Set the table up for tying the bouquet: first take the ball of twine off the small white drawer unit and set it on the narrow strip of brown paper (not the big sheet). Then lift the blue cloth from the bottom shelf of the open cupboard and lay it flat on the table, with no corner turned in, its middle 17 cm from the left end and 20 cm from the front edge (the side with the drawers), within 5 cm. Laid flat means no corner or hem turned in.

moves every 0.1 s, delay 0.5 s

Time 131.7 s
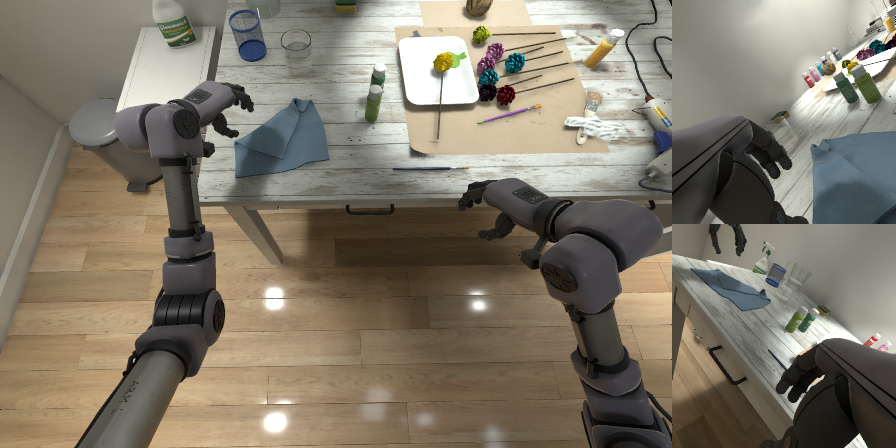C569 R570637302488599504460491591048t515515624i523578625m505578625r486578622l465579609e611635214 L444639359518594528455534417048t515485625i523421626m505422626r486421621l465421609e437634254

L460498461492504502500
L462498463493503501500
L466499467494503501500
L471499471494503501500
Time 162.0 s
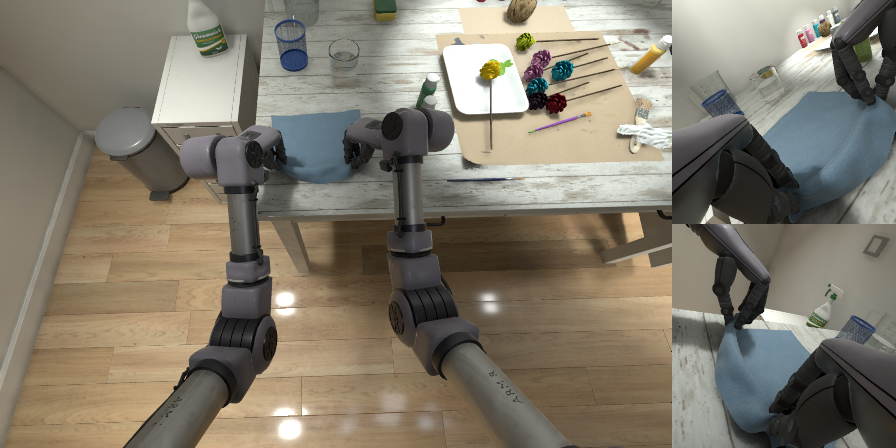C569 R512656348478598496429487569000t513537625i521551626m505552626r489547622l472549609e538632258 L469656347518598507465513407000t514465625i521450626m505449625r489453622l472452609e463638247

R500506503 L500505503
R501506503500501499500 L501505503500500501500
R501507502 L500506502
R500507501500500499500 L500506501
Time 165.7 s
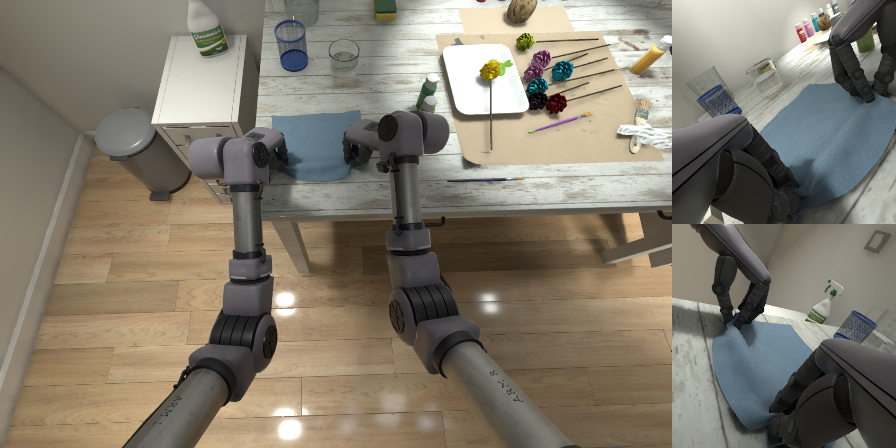C569 R512660350479598497429487570001t514538624i521553626m505554625r489553623l471553611e538631258 L469660349516598507465513407002t515464624i521448626m505446625r489447623l470446611e464638248

R500501499i500499500 Lt500506500r500497500
Ri500496501
Rt499498500 Lt500502500
Rt499499500 Lt500501500
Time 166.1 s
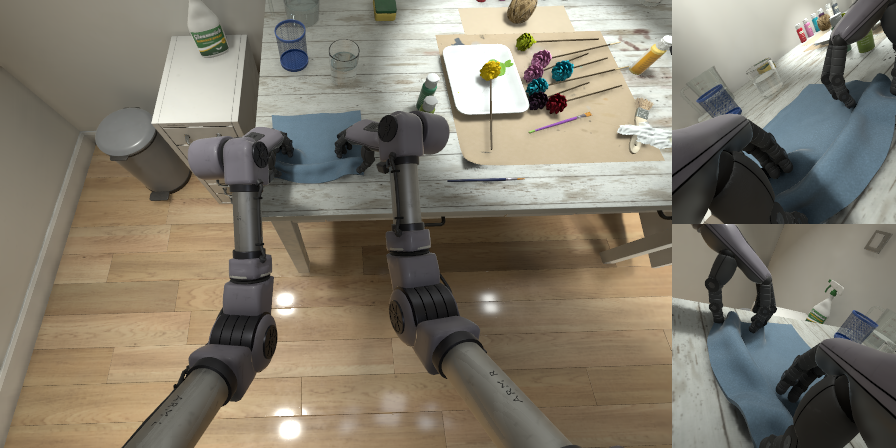C569 R512660350480598497429487570052t516514624i524582624m505581625r486579622l465580610e538631258 L469660349516598507465513407050t515487624i523423625m505420625r486422622l466422610e464638248

R500501498t499500500 L500502498t500495501i500502500m500501500r500503500l501503500
R500502497t499501501 L500502497t500489500i500505500m500502500r501506500l501506500
R501502497 L500502496t500485499i499507499m500504499
R501502496t500501501 L500502496m500504499r500504500l501504500
R501502496 L500502495t500494500i500504500m500504500r500505500l501504500
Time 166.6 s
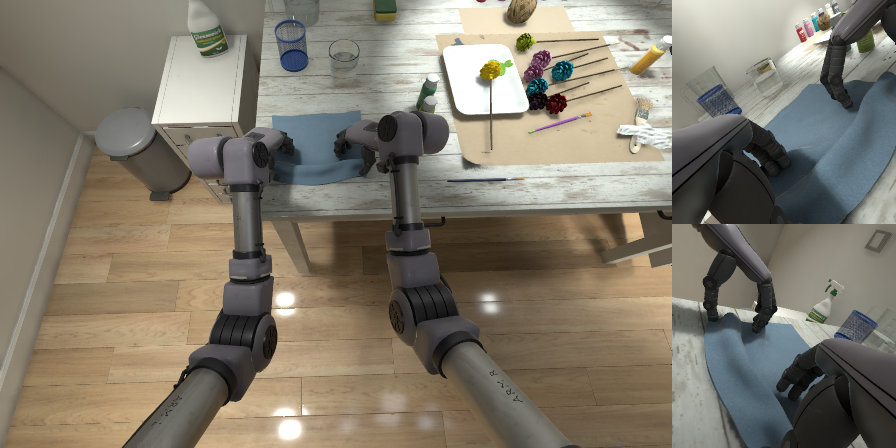C569 R512660350480598497429487570056t515510624i524581625m505581625r486580622l465581609e538631258 L469660349516598507465512407056t515491624i524420625m505419625r486419622l465419609e464638248

R500502495t501500500 L500502495t500499500m500503500r500505500l501505500
R501503495 L500502495t500502500m500503500r500505500l501504500
R501502494 L500502494t500512501i501494500m500496500r499493500l499493500
R501502494 L500502493t500516501i501492500m500494500r499489500l498491500
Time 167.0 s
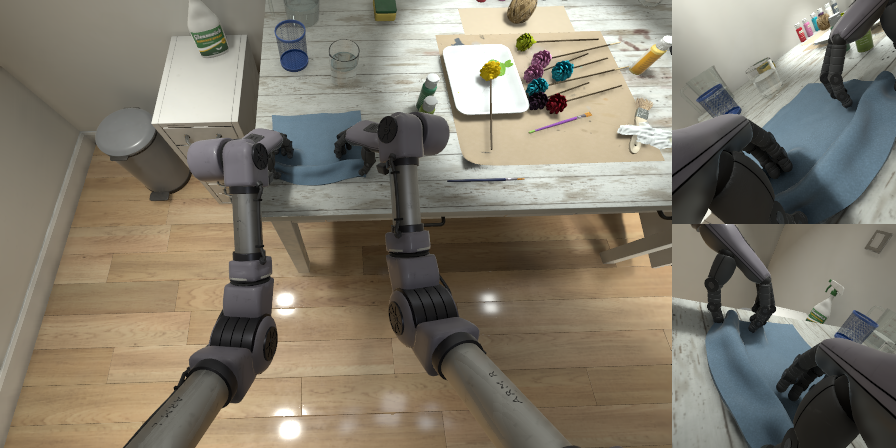C569 R512660349480598497429487570053t514513624i524580625m505581625r486580622l465581609e538632257 L469661348516598507465512407037t515477623i523426625m505423624r487425622l466425609e464638247

R500502494t501497500 L500502493t500517501l498492500
R501502494 L499503493t499514501m500497501l499496500
R501502494 L499503493t499511500i500499500
R501502494 L500504492t499509500
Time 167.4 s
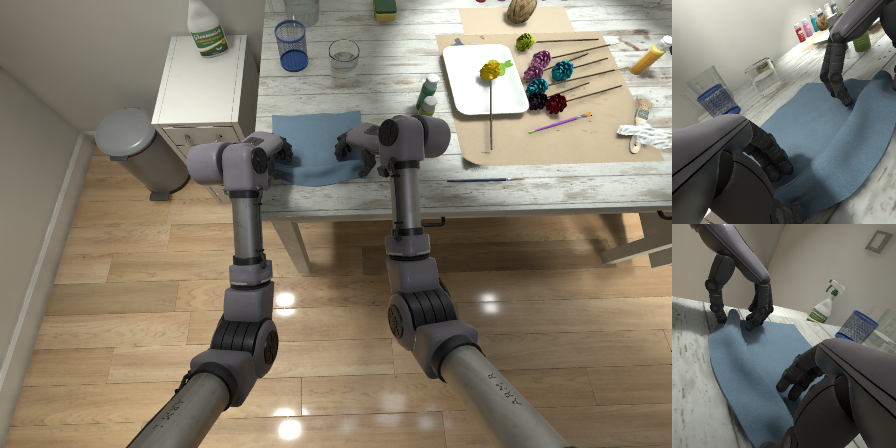C569 R512660348480598497429488570051t515515624i524580625m505581625r486580622l465581609e537633256 L469661346516598507465513407035t515476623i523427625m505425625r487429622l467428609e464639245

R500502494 L500504492t499507500
R501502494t500497501 L500503492t499505500
R501502494t499497501 L499503493t499503500
R501502494 L500503493t499502501
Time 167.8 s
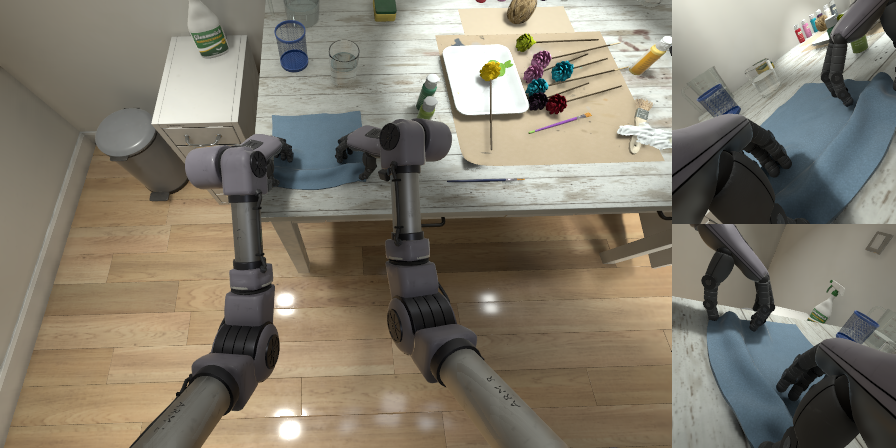C569 R513660346480598497429487570051t516514624i524580625m505581625r486580622l465581609e537634254 L469660344516598507465513407054t516489624i523420625m505419626r486419622l465419609e464640243

R501502494 L500503493
R501503494 L500503493t500501500
R501502494 L499503494t500502500
R501502494t500497500 L499503494t500502500
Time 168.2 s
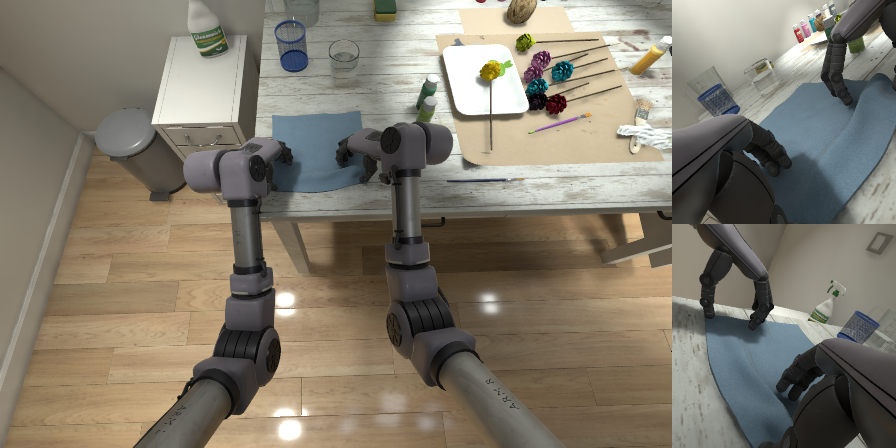C569 R513660344480598497429487570052t515514625i524580625m505581625r486580622l465581609e537635253 L469660342516598507465512407056t515491624i523420625m505419626r486419622l465419609e465641242

hold
Rt500497499 Lt500502500
hold
hold
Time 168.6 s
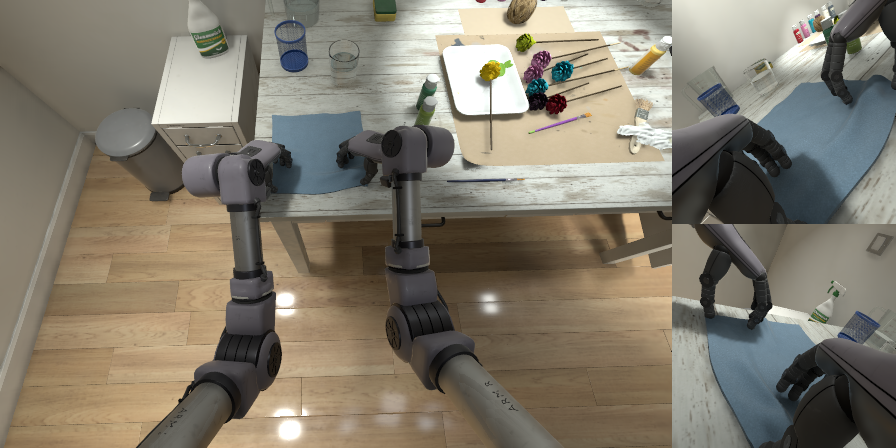C569 R513660343480598497429487570052t515513625i524580625m505581625r486580622l465581609e537636251 L469660340516598507465512407053t514488625i523420625m505419626r486419622l465419609e465642240

R500501499 L500502498t501502500
R501496499t501499500 L500498498
R502489499 L499493498
R505481499500500500500 L497486499t500501500
R507476499t500501500 L495481500t500499500
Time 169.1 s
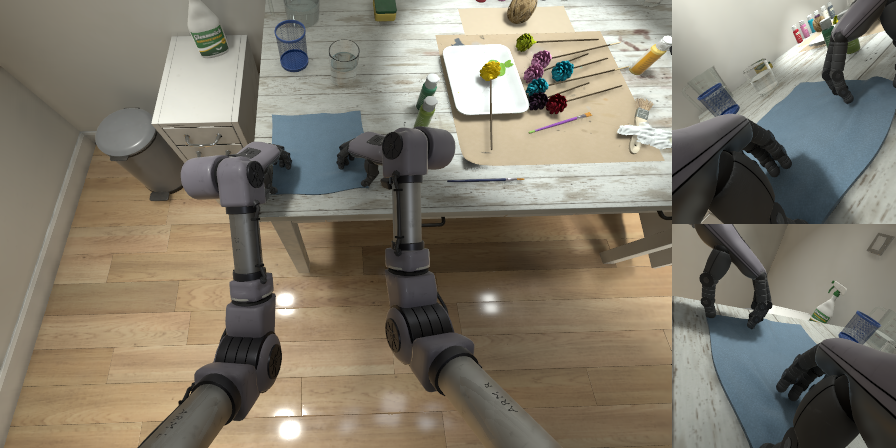C569 R513660342480598497429487570053t515512624i524580625m505581625r486580622l465581609e537636251 L468660339516598507465512407052t515487625i523420625m505419626r486419622l465419609e465642240

R513472497 L493477498t500498500
R520470492 L490474495
R526476487500504499500 L485474488
R530483483500510498500 L480477482499500501500
R535490478500512497500 L474483475499500502500
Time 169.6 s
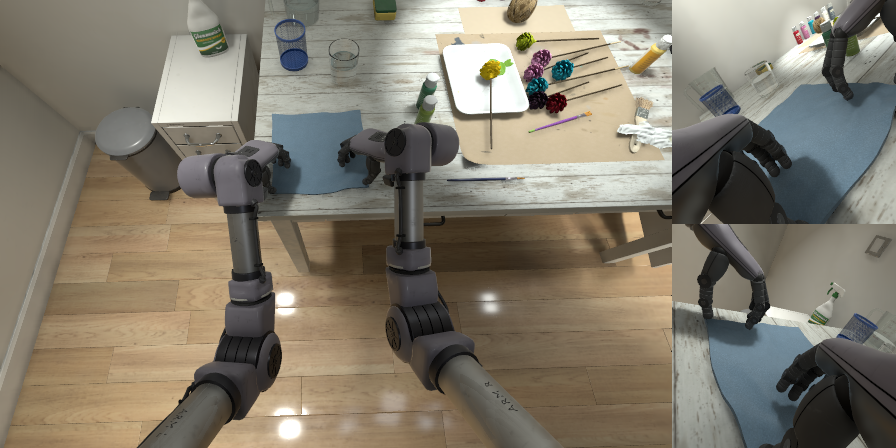C569 R515655341480598497429488570054t516512624i524580625m505581625r486580622l465581609e537635252 L467656339516598507465513407054t515489625i523420625m505419626r486419622l465419609e465641241

R541493475500512497500 L472488471499499502500
R544494474500512497500 L473491471498499502500
R543494474499511497500 L475493473
R537495478499509498500 L477494477499500501500
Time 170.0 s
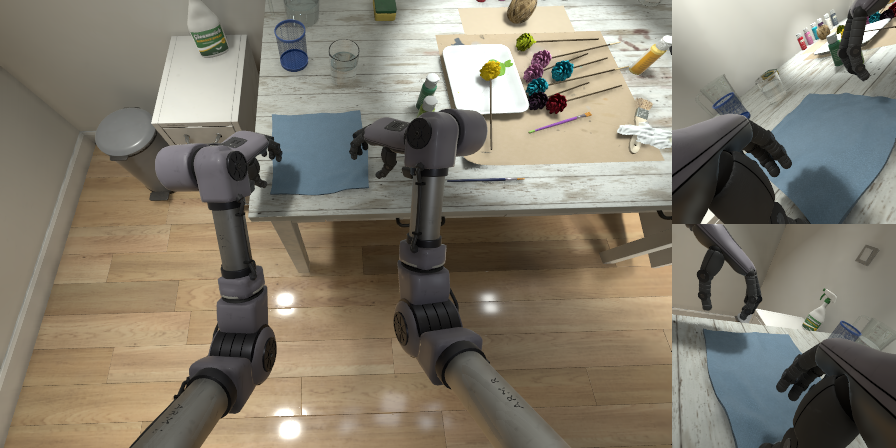C569 R523644338481598498432488573053t515512624i524580625m505581625r486580622l465581609e542637251 L462646335516598508465513407052t515487625i523420625m505419626r486419622l465419609e460641242

R533495480500509498500 L479495479499500501500
R528496483500507498500 L484496482499500501500
R523497487500506499500 L487497486
R517497491500505499500 L490497490
